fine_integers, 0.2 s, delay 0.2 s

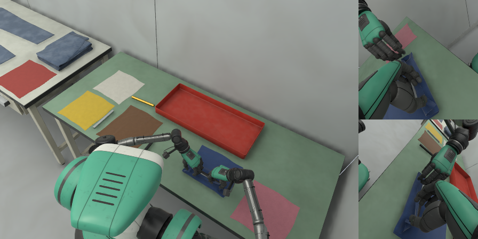R 443 -191 87, 4 -1 -100, 16 99 0, 30, tips 15 24 124, 21 70 125, 4 69 125, -13 70 122, -27 72 109. L 460 -43 54, 3 -1 -100, 16 99 -1, 31, tips 15 -24 124, 21 -70 125, 4 -69 125, -13 -70 121, -28 -72 109. Base. Camera -202 -317 1274, 58 31 -76, 49 -87 3
44285,-19115,8669,2452,30876,-66,3046,1513,2400,12420,2116,6960,12488,386,6933,12537,-1271,7002,12158,-2749,7169,10889,46047,-4341,5432,2466,30992,-189,3085,1477,-2383,12397,2077,-6987,12477,409,-6949,12519,-1267,-7015,12127,-2754,-7178,10916,0,0,0

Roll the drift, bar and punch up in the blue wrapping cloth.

43731,-18572,5399,2368,29857,-189,3032,1510,2410,12420,2118,6944,12485,393,6979,12488,-1220,6997,12217,-2804,7122,10941,45512,-4928,4675,2387,30078,-296,3068,1473,-2394,12397,2073,-6971,12474,412,-6943,12522,-1271,-7021,12123,-2747,-7145,10904,0,0,0
